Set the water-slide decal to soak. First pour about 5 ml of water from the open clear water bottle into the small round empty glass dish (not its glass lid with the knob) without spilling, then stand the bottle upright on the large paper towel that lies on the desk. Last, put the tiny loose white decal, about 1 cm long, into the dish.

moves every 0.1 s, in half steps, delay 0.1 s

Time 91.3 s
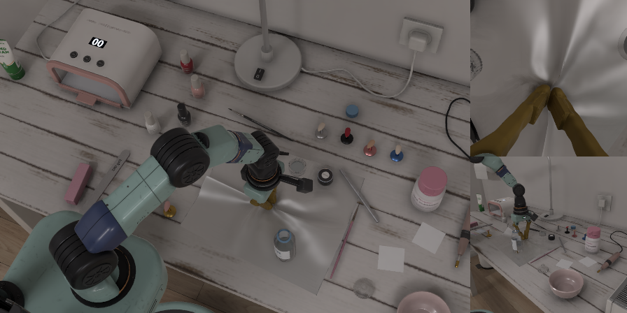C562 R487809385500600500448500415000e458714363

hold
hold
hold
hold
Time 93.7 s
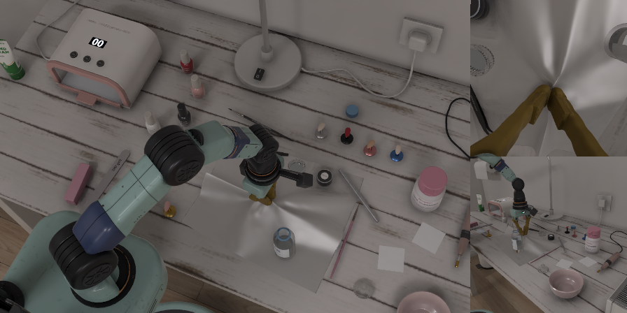C562 R487804384500600500448500415000e457711362

hold
hold
hold
R500504500
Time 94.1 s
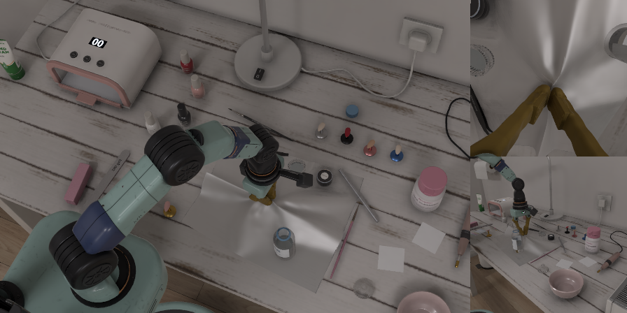C562 R487804384500600500448500415000e457711362

R500510500
R500514500
R500518500
R502520499
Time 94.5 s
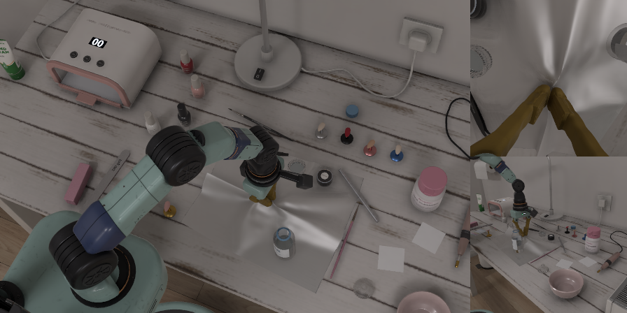C562 R487806384500600500448500415000e457712362

R500520500
R500518500
R500516500
R500512500
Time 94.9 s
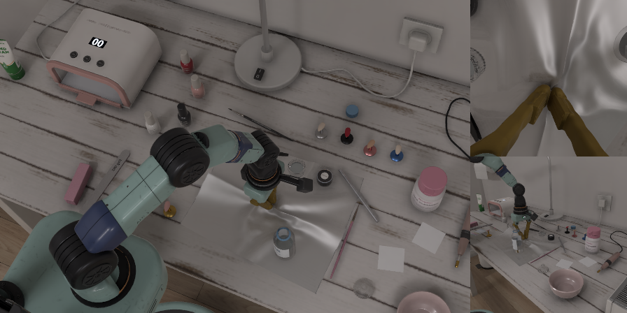C562 R487810384500600500448500415000e458715363

R500508500
hold
R500502500
hold
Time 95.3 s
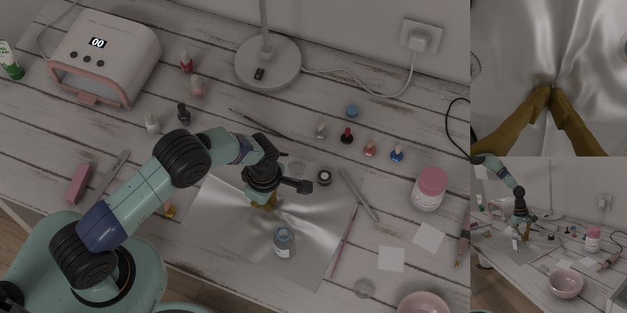C562 R487811384500600500448500415000e459716363

hold
hold
hold
R500502500500500500516
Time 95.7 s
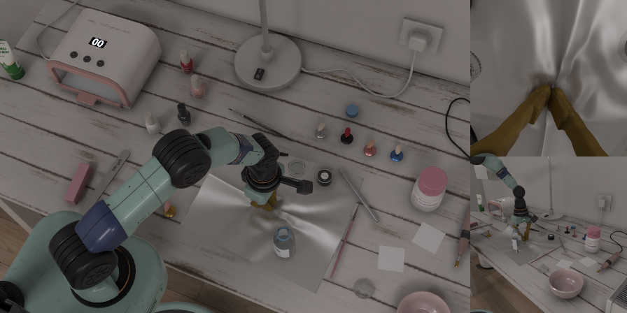C562 R487812384500600500448500415000e459716363

hold
hold
hold
hold
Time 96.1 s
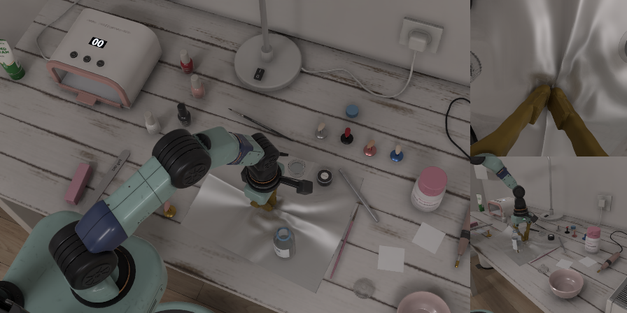C562 R487812384501600500448500415000e459716363

hold
hold
hold
hold
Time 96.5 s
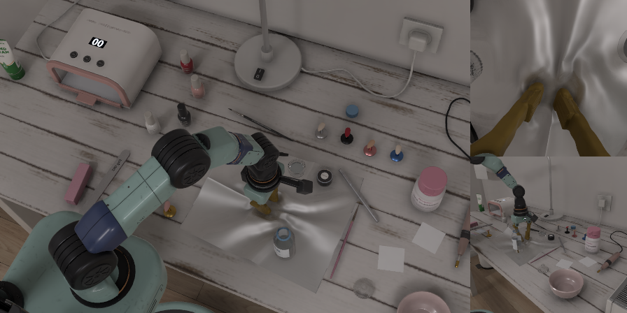C562 R487811384501600500448501415015e459716363

hold
hold
hold
hold
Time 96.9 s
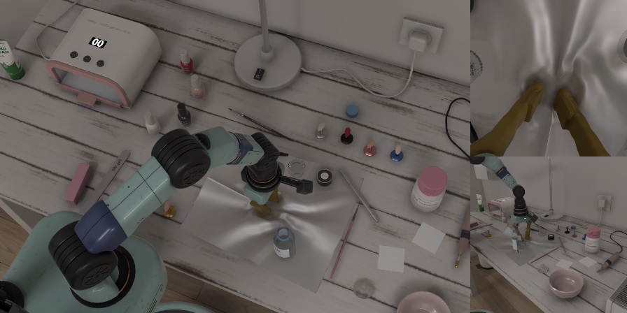C562 R487811384501600500448501415015e459716363

hold
hold
hold
hold
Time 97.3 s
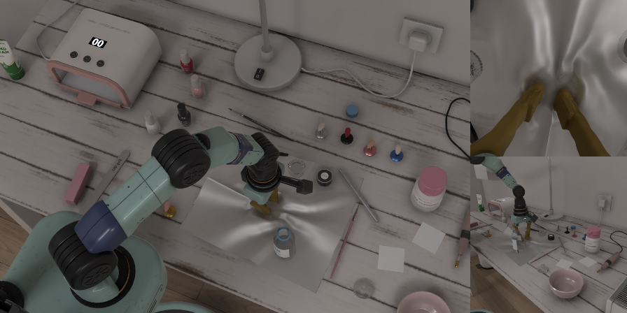C562 R487811384501600500448501415015e459716363

hold
hold
hold
hold
